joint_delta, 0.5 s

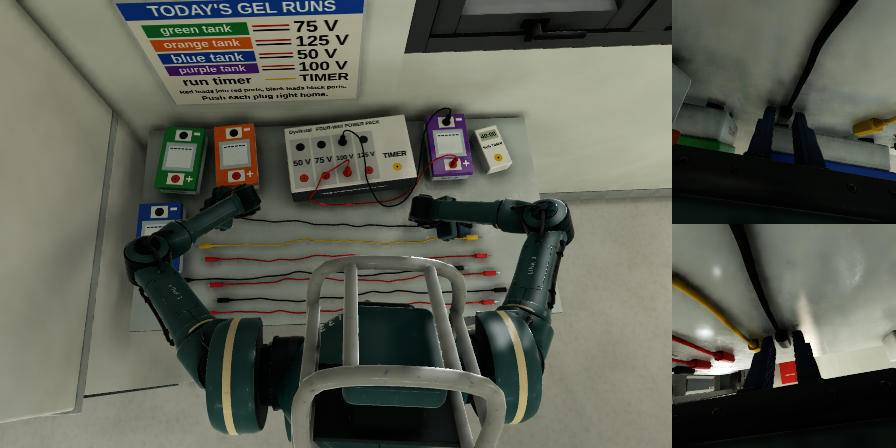R joints 76 32 -123 90 -121 94 -19, 419 -323 16, 0 -71 -71, 100 1 -1, 21. L joints 66 43 -105 80 -137 90 -40, 473 414 16, 5 71 -71, -100 7 0, 21. Torso joints 456. Base. Camera 60 59 1193, 30 -1 -95, -3 -100 0

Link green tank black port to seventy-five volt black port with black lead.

R497496501496500500501479 L498498500495499496500479 B500500500
